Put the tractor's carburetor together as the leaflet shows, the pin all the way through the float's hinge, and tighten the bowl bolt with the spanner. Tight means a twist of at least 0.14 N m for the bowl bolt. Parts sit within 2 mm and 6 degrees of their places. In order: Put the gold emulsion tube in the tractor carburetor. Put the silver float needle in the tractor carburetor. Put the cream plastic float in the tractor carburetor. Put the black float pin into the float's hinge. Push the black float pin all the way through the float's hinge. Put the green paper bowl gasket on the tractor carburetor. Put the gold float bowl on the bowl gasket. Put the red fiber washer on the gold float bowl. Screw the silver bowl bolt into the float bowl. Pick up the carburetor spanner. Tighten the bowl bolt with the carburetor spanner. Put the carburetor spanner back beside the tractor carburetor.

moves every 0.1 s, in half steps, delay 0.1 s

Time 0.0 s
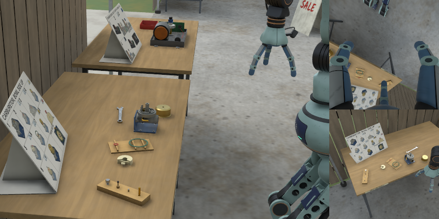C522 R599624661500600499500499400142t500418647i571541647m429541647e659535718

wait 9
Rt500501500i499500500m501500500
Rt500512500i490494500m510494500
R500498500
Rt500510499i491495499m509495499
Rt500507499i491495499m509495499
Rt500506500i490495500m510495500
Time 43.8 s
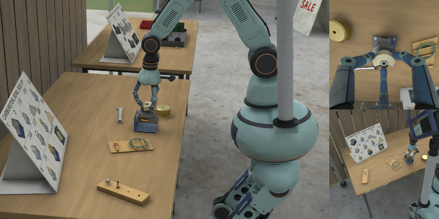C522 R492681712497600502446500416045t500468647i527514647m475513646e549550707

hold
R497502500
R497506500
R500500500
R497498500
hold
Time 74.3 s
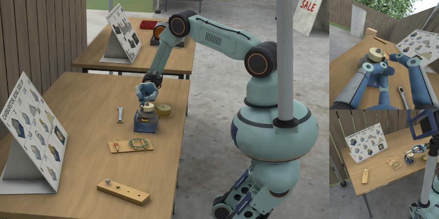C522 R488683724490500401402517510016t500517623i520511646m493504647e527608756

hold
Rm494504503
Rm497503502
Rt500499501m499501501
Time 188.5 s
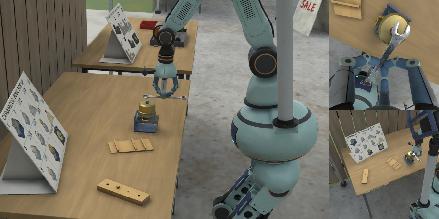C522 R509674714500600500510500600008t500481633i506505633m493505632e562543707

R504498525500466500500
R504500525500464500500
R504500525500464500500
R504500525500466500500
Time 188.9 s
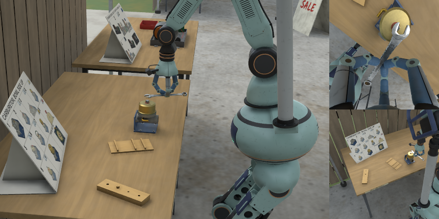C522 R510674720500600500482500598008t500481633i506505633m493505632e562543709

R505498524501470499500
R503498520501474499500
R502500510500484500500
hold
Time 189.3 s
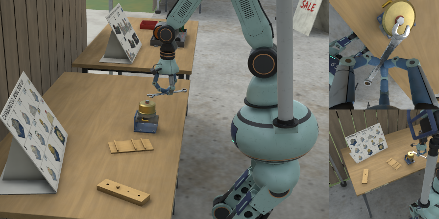C522 R510674725501600500461500592008t500481633i506505633m493505632e563543710

R501500501
R500500500500500500500
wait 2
R507502490500514500500
R511508480497528500500
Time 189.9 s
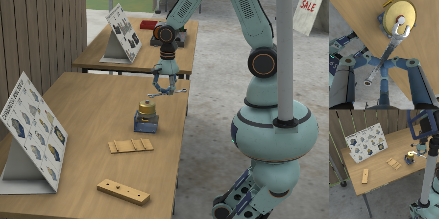C522 R511674724500600500462500592008t500481633i506505633m493505632e562543710

R512510476497534500500
R513510474499534499500
R513508474499532499500
R512510476497532500500
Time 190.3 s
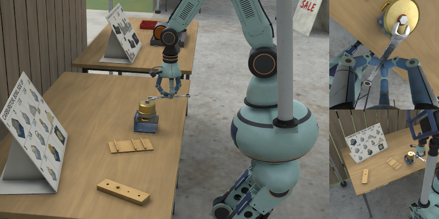C522 R513676719501600498486502599008t500481633i506505633m493505632e563543709

R512510476499534501500
R511508477499532501500
R504506481497522500500
R494504489499510499500
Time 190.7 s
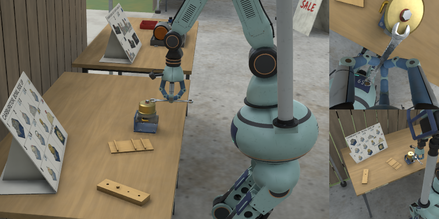C522 R516678714500600497510503599008t500481633i506505633m493505632e563543708

R494502497500504500500
hold
R500500500
hold
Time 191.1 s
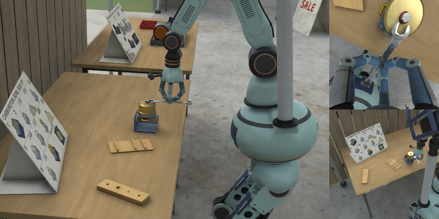C522 R515679713500600497513503599008t500481633i506505633m493505632e562543708

hold
hold
R497500500
R493500502497500500500
R492498500
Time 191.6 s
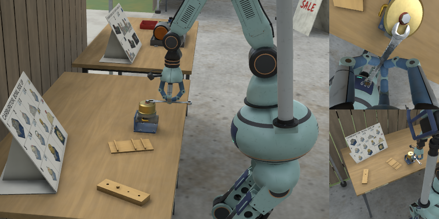C522 R514679713500600497513503599008t500481633i506505633m493505632e562543708

R492498500
R490500499
R490500499
R490500499
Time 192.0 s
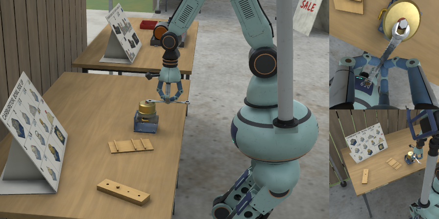C522 R512679713500600496513504599008t500481633i506505633m493505632e561544708

R491500497
R491498497
R493498499
R494500500
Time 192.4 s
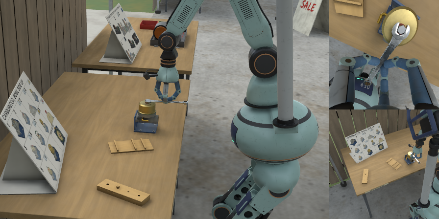C522 R511679712500600496513504599008t500481633i506505633m493505632e560544708

R500500500
hold
hold
hold
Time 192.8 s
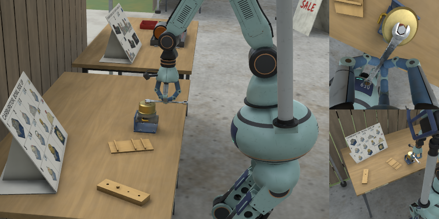C522 R511679712500600496513504599008t500481633i506505633m493505632e560544708

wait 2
R500500492500512500500
R499500483500526500500
R498500479500532500500
R495500479500532500500
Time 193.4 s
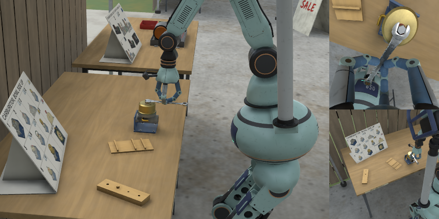C522 R510679710499600496525504597008t500481633i506505633m493505632e560544707

R495500479500532500500
R495498482500530500500
R497498489500518500500
R498500496
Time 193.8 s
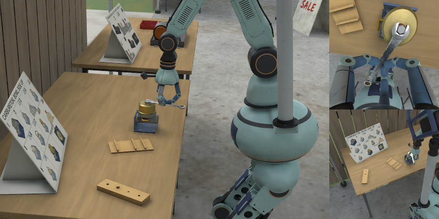C522 R510679706498600496547504588008t500481633i506505633m493505632e560544706

hold
hold
hold
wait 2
R497500492500512500500
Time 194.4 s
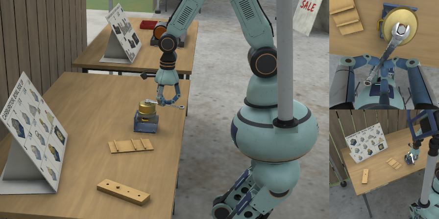C522 R509679706498600496547504588008t500481633i506505633m493505632e560544706

R494500486500524500500
R492500485500526500500
R491500483500526500500
R490498485500526500500
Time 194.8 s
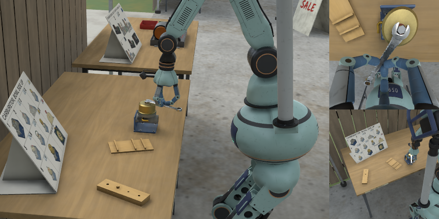C522 R508679703498600496561504579008t500481633i506505633m493505632e559544705

R490498485500528500500
R488500486500528500500
R488500486500526500500
R487500488500528500500
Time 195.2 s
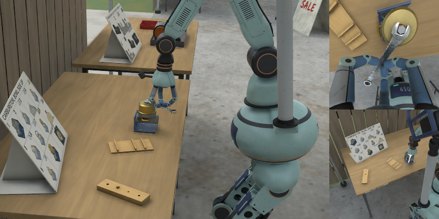C522 R506679700497600497576504565008t500481633i506505633m493505632e558545703

R487500488500526500500
R491500492501514501500
R499500499500504500500
hold
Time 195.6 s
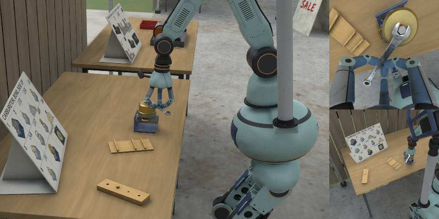C522 R504679697497600498585504553008t500481633i506505633m493505632e557546702

hold
hold
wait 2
R494500497500510500500
R488500492500520500500
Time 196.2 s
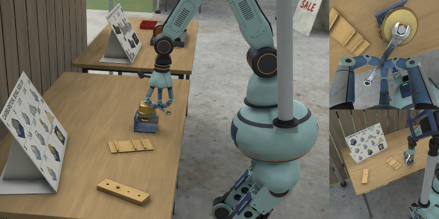C522 R504679697497600498585504552008t500481633i506505633m493505632e557546702

R487498491501522501500
R487498493501522501500
R487500493500522500500
R487500493500522500500
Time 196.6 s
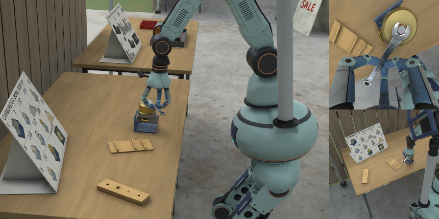C522 R501679695496600499593504537008t500481633i506505633m493505632e556546701

R493500496500514500500
hold
R500500500
hold
hold
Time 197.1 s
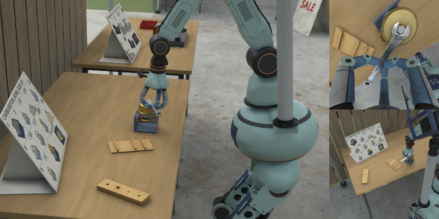C522 R500679695496600499596504529008t500481633i506505633m493505632e554547701

hold
hold
R506498500500494500500
R511498497500490500500
R514498488500492500500
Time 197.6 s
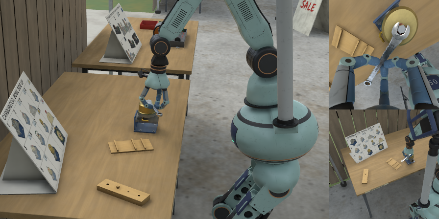C522 R500679695496600499595504532008t500481633i506505633m493505632e555547701

R515496481
R512482481
R509470487
R505478494
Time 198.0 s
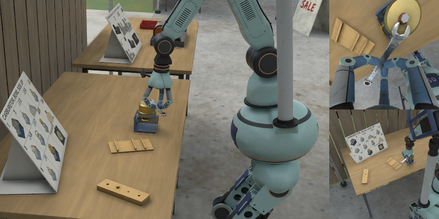C522 R503676691496600499594504534008t500481633i506505633m493505632e558545700

hold
hold
hold
hold
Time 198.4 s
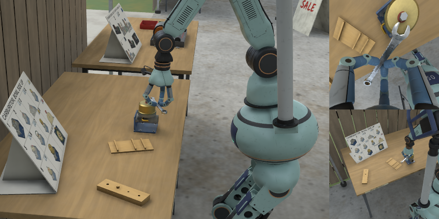C522 R504674691496600499594504534008t500481633i506505633m493505632e560544700

R502498510500486500500
R504498523500470500500
R505500527500464500500
R505500527500464500500
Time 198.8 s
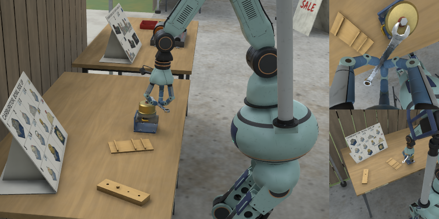C522 R504674694497600498588504547008t500481633i506505633m493505632e560544701

R507498525500464500500
R507498525500464500500
R505500527500464500500
R505500527500464500500
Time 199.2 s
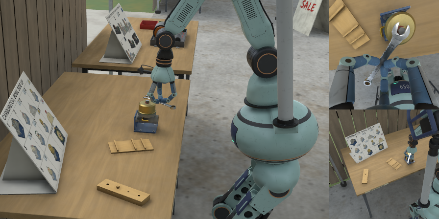C522 R505674700497600497572504570008t500481633i506505633m493505632e561543703

R505500527500464500500
R507500525501464499500
R505500527501464499500
R505498527500464500500
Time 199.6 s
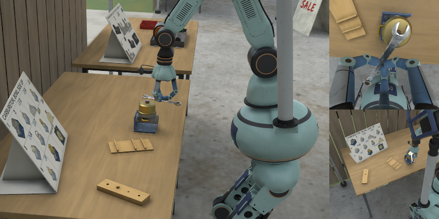C522 R507674705498600497550504587008t500481633i506505633m493505632e562543705

R505498527500464500500
R507500525500464500500
R507500525500464500500
R505498527500464500500
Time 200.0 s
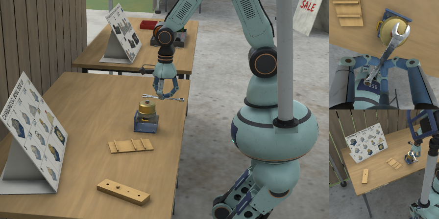C522 R508674711499600496524504597008t500481633i506505633m493505632e562543707

R505498527500464500500
R505500527501464499500
R504500525501464499500
R504500525500464500500
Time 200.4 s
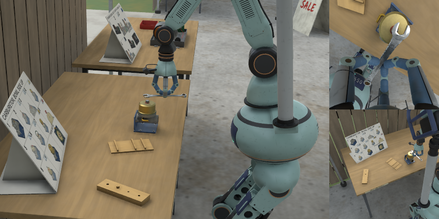C522 R509674717501600496496504600008t500481633i506505633m493505632e562543709

R507500525500464500500
R507498525500464500500
R505498524500468500500
R503500520500472500500
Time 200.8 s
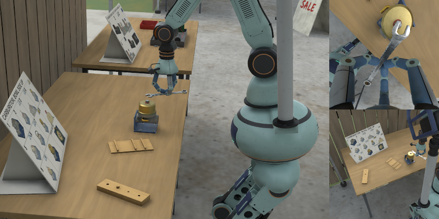C522 R510673723501600496469504595008t500481633i506505633m493505632e562543710

R503500511501484499500
hold
R500498500500500500500
hold
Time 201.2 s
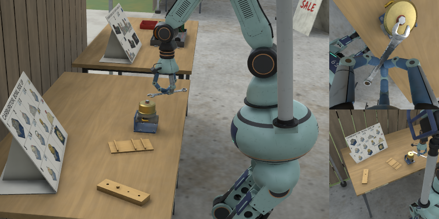C522 R510674725502600497460504591008t500481633i506505633m493505632e562543711

R499500501
hold
R499500501500496500500
R493506510500484500500
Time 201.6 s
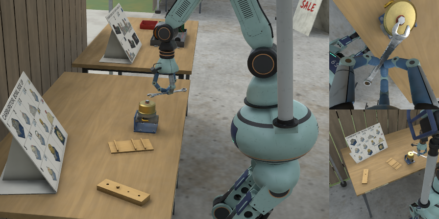C522 R510674725502600497459504591008t500481633i506505633m493505632e562543711

R487512520500472500500
R482514525500468500500
R484514523500466500500
R484514523500464500500
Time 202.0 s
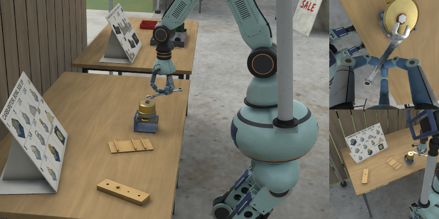C522 R507676729503600497442504581008t500481633i506505633m493505632e558545713

R484514523500466500500
R486510512500478500500
R490506499500488500500
hold
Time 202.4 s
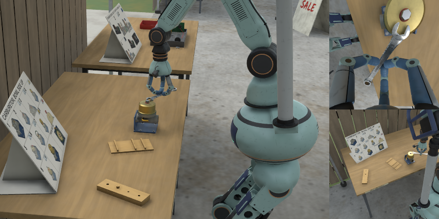C522 R504679733504600497426504567008t500481633i506505633m493505632e554548716

hold
R500500500
hold
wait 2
R500498497
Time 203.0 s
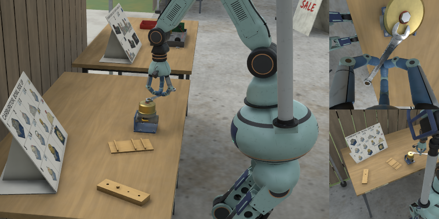C522 R504679732504600498425504566008t500481633i506505633m493505632e553549716

R498498496497500500500
R498498493496500499500
R497500492
R494500492
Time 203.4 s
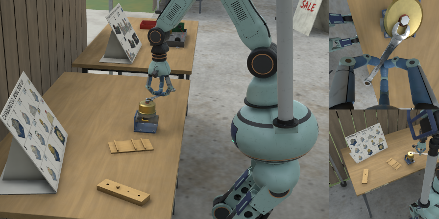C522 R503679731504600496425506566008t500481633i506505633m493505632e553549715

R494500492
R497500492
R497500492
R494498492
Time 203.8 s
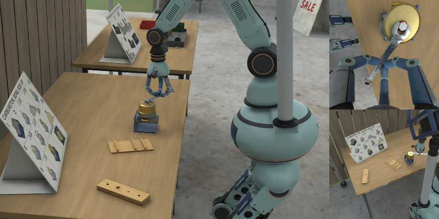C522 R503679729504600496425506566008t500481633i506505633m493505632e553549715

R494498492
R497500494
R500500500
hold
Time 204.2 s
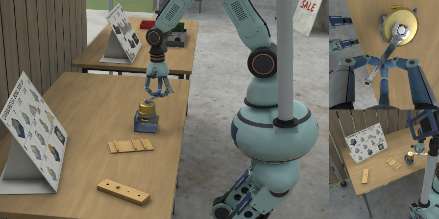C522 R502679728504600496425506566008t500481633i506505633m493505632e552549714

Rt500506497i495496496m505496496
hold
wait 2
R507500496500514500500
R515500490501528499500
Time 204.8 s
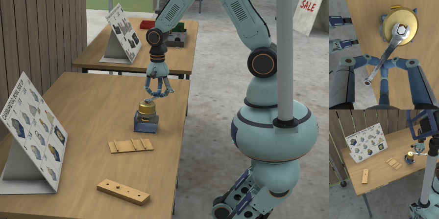C522 R502679728504600496425506566008t500481633i506505633m493505632e552549714

R516500485501532499500
R515500484500532500500
R514498485501532501500
R512498484500530500500
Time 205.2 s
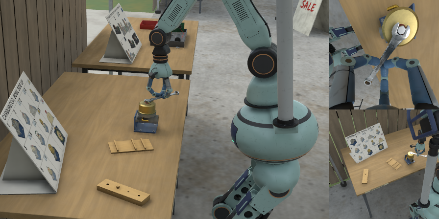C522 R505679725504600495442506581008t500481633i506505633m493505632e554548713

R508500488500518500500
hold
hold
hold
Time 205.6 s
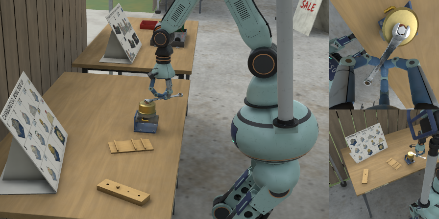C522 R507679723502600495454506589008t500481633i506505633m493505632e556546712

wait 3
R504500493500512500500
R507500487500522500500
R509500484500526500500
R508500483500528500500
